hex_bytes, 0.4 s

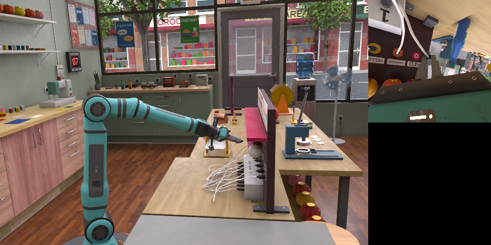R 272 483 1666, 91 39 15, -32 41 86, 10. Camera 611, -1 22 98, 100 4 0

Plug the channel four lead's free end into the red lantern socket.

77273E944AD8A078F7FFF
